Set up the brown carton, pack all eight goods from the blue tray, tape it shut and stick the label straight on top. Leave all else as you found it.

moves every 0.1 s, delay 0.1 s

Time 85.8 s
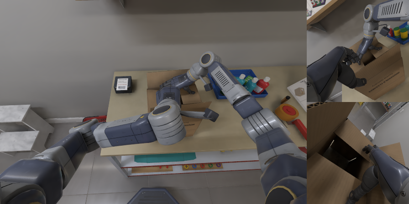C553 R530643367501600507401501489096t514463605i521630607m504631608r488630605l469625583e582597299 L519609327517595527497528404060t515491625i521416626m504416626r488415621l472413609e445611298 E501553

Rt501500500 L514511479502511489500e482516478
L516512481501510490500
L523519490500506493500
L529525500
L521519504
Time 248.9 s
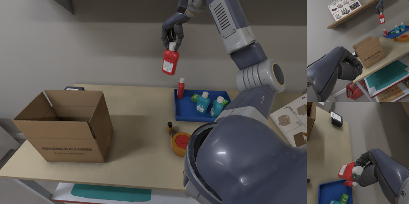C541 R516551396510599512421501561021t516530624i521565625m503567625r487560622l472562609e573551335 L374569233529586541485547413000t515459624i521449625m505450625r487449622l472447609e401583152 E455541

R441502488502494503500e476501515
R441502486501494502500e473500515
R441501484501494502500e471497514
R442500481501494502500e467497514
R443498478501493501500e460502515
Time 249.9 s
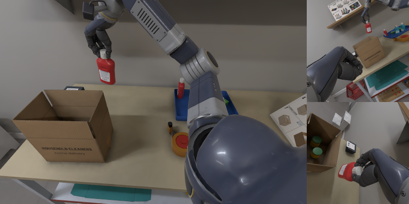C541 R453550374505599515408499539021t516530624i521565625m503567625r487560622l472562609e535550349 L375568233529586541485547413000t515459624i521449625m505450625r487449622l472447609e401583152 E455541

R462491453497491495500
R466500451495489493500
R472514452494489491500e464496493
R479530459494489491500e474508496
R487545471495490492500e483521500
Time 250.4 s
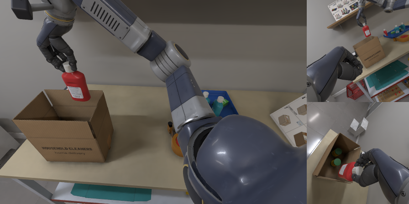C541 R434552349516598508403514521021t516530624i521565625m503567625r487560622l472562609e512545347 L375568233529586542485547413000t515459624i521449625m505450625r487449622l472447609e401583152 E455541

R493555482495492493500e493532503
R498559490495494495500e499535504
R500557496497496496500m501491496
R501551498
R502546499499499500500
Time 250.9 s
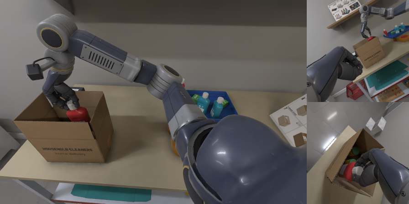C541 R430583341527596504404526507021t516529624i521565625m504567625r487560622l472562609e509562348 L375570233529586542485547413000t515459624i521449625m505450625r487449622l472447609e402583152 E455541

R502543500e509527500
R502544500t502519494m501491496e509525499
R502544500e506530496
R501541500
R501538500t501520493i499487496
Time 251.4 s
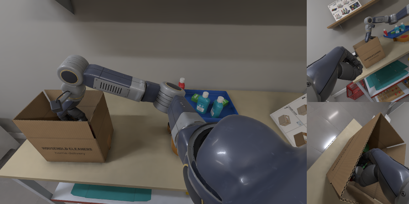C541 R430605341526596503404526506021t516529624i521565625m504567625r487560622l472562609e514577347 L375569233529586542485547413000t515459624i521449625m505450625r487449622l472447609e401583152 E455541

R502530500t501521493
R502520499
R501511499m500490496
R501507500 Lt500498499
R502504500
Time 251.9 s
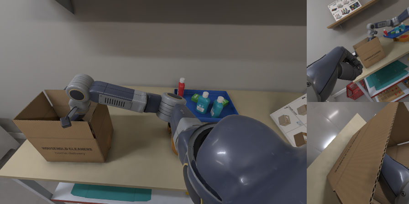C541 R430620341526596503404526506021t516529624i521565625m504567625r487560622l472562609e516587345 L375569233529586542485547413000t515459624i521449625m505450625r487449622l472447609e401583152 E455541

hold
hold
Rt500520493
hold
hold
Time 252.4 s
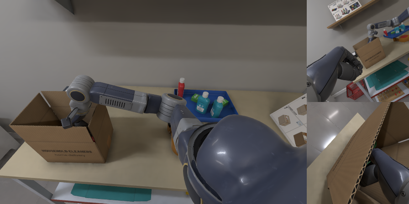C541 R430621341526596503404526506021t516529624i520565625m503566625r487560622l472562609e516587345 L375569233529586542485547413000t514459623i521449625m505450625r487449622l472447609e401583152 E455541

hold
R501501500t500510497i500494498m501495498
Rt501500500i500500501m500499500
Rt500499500i500502500m500502500r500502500l500502500 Lt501497499
Rt500498500i500503500m500503500r500503500l500503500
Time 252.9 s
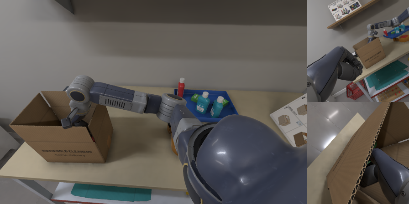C541 R430621341526596503404526506024t516527624i521565626m503566625r487560622l472562609e516587345 L374569233529586542485547413000t514459623i521449625m505450625r487449622l472447609e401583152 E455541

Rt500498500i500504500m500504500r500505500l500505500
Rt500492500i500508500m500508500r500510500l500511500
Rt499490500i500508500r500511500l500513500
Rt499491500i500506500r500510500
Rt499496500m500502501
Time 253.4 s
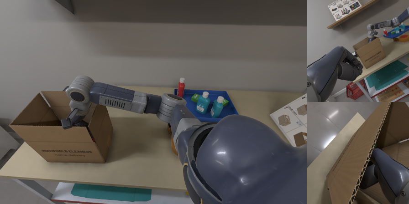C541 R430621341526596503404526506043t516517624i521574625m503575625r487573622l472576609e516587345 L375569233529586542485547413000t515459623i521449625m505450625r487449622l472447609e401583152 E455541

hold
R501492500t500502500
R502478500m501500500
R502463500t500502500e493478506
R501452499e491470507
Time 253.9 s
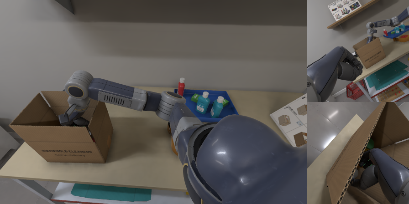C541 R430615341526596503404526507045t515516624i521576626m504577626r487577622l472578609e516585345 L375569233529586542485547413000t515459623i521449625m505450625r487449622l472447609e401583152 E455541

R501447501
R501446505
R502448511
R502451516
R502464514
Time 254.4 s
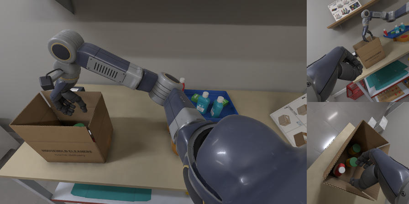C541 R430587344526596503404526506044t515517624i521576626m504577625r487577622l472578609e510569348 L375569233529586542485547413000t515459623i521449625m505450625r487449622l472447609e401583152 E455541

R502484506
R502497501
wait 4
R502500501
hold
hold
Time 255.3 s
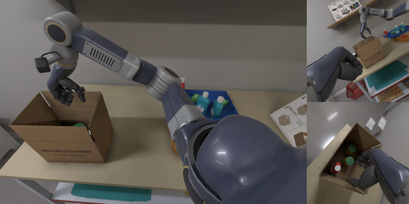C541 R431580347526596503404526506044t515517624i521576626m504577625r487577622l472578609e508563348 L375568233529586542485547413000t515459623i521449625m505450625r487449622l472447609e401583152 E455541

R502499500
hold
R505498501501500501500t500496500i500505500m500504500r500505500l500505500e505496502
R523494510504498504500
R543491520507496507500
R554497525506497507500
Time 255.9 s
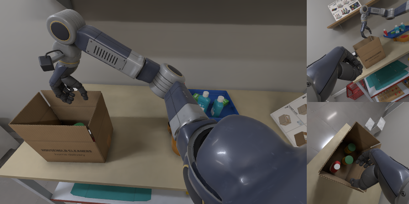C541 R435578349524597506403524506050t515514624i521580626m504580626r487580622l472582609e514562349 L375568233529586542485547413000t515459623i521449625m505450625r487449622l472447609e401582152 E455541

R557506527505498505500
R555511528504498504500e552522495
R553513528503498504500e551522490
R553514527503499503500
R554514527504499503500
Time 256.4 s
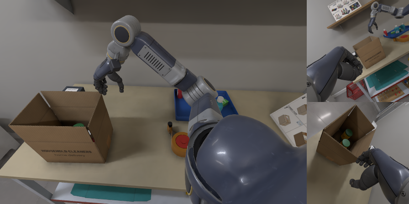C541 R463582365513598516401512503052t515513624i521581626m504581626r487581622l472583609e542575348 L374568233529586542485547413000t515459623i521449625m505450625r487449622l472447609e401583152 E455541

R554513528504499503500
R553514529503500503500e532518481
R553514528503500502500e530514480
R554513528503500502500e526512481
R554512526503500502500e522510482
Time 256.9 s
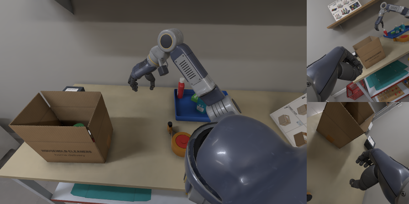C541 R492590380507597523400506503052t515513624i521581626m504581626r487581622l472583609e562587337 L374568233529586542485547413000t515459623i521449625m505450625r487449622l472447609e401583152 E455541

R555511525502500502500
R556509524502501501500
R557509522502501501500
R557508520503500501500e515497489
R557508519e514493491
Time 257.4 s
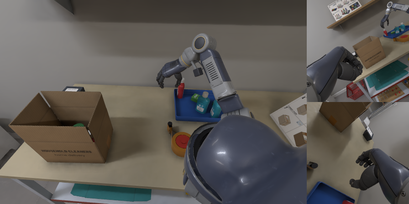C541 R522596395503596527400502504052t515513624i521581626m504581626r487581622l472583609e572591328 L374568233529586542485547413000t515459623i521449625m505450625r487449622l472447609e401583152 E455541

R558507518502500500500e512491494
R559507517502500500500e510489496
R559508516502500500500e508486499
R558510515503499500500e506484501
R554517514503499500500e503486502
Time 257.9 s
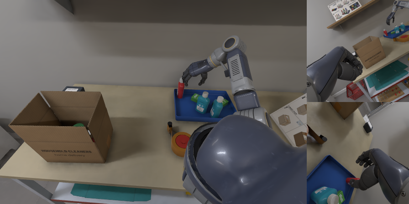C541 R554601405502595530400501503052t515513624i521581626m504581626r487581622l472583609e578585325 L374568233529586542485547413000t515459623i521449625m505450625r487449622l472447609e400583152 E455541

R548522511503499500500e501488504
R528516506
R509505502
hold
hold
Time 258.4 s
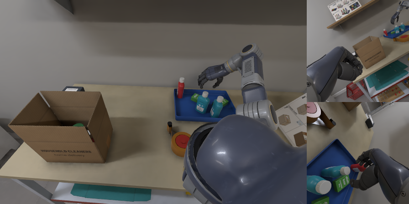C541 R573608410500594534400500502052t515513624i521581626m504581626r487581622l472583609e579580327 L374568233529586541485547413000t515459623i521449625m505450625r487449622l472447609e400583152 E455541

hold
hold
R500499498
hold
hold
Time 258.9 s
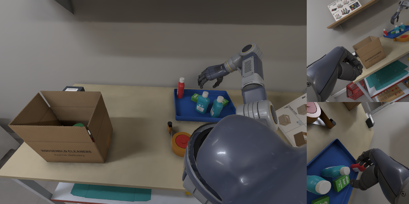C541 R573608410501594534400500502052t515513624i521581626m504581626r487581622l473583609e579580327 L374568233529586541485547413000t515459623i521449625m505450625r487449622l472447609e400583152 E455541

hold
R501520497501496500500
R501538496501492500500t500504500i500496500m500496500r500496500l500496500
R501534497500494500500t500509500m500498500
R501519499t500504500m500497500
R500508498500499500500t500509500i500491500m500490500r500491500l500491500
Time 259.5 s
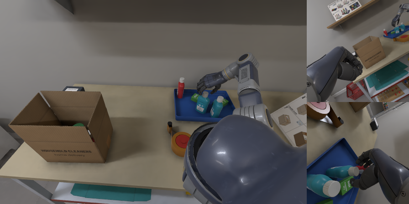C541 R573620409498594534400500494046t515517624i521578626m504578626r487578622l473580609e578584327 L374568233529586541485547413000t515459623i521449625m505450625r487449622l472447609e400583152 E455541

R500501498t500510500i500488500m500488500r500488500l500488500
Rt500510500i500488500m500488500r500488500l500489500
Rt501511498i500493499m500497499
Rt502524492i500488496m500494497r500496500l500496500
R500498499t503534485i500484493m500491495l500498500
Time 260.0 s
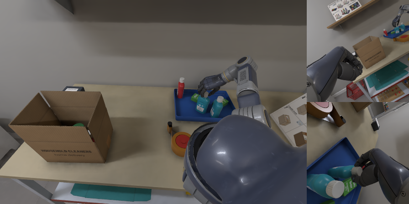C541 R573622409498594534400500494024t515527625i521565626m504567626r487564622l473567609e577585327 L374568233529586542485547413000t515459623i521449625m505450625r487449622l472447609e400583152 E455541

R500492499t502527489i499486494m500491496
R500482499t502519493i499487496m500490497r500498500l500497500
R500468499t502522492i499484495m501488496
R497458498t502525490i499482495
R481457496504497500500t502528489m501488496e505493497
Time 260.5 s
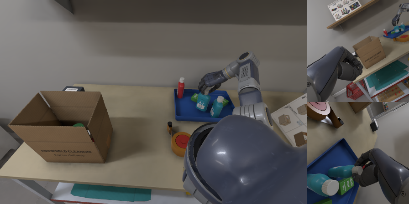C541 R573615409498594534400500494021t516531623i521566625m504568625r487561622l473563609e578582327 L374568233529586541485547413000t515459623i521449625m505450625r487449622l472447609e400583152 E455541

R462462494508495500500t502526490i499483495e505506494
R450470493507495500500t502522492i499486495m500489496
R445476492506496500500t501514496i500490497m500492497
R443480491504496500500t501513496i500491497
R444481490503496500500t501515495i499490497
